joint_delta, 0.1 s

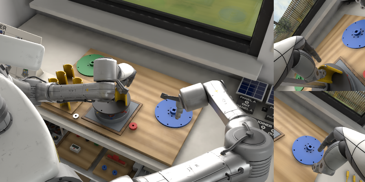R joints 79 28 -90 72 -106 33 -142, 655 89 140, -10 14 -98, 82 57 0, 23, tips 14 23 134, 17 78 136, 7 47 80, -11 44 71. L joints 18 36 -35 127 -1 -105 55, 544 286 173, 1 21 -98, -96 -27 -7, 14, tips 15 -30 134, 16 -72 135, 7 -47 72, -11 -44 65. Torso joints 826. Camera 39 -471 1086, 42 56 -72, 80 -60 0

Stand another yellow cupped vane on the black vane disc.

R500500500500500500500501t500500500i500500500m500500500r500500500 L519505521523527471481497t500500501i500503500m500502505r500501504
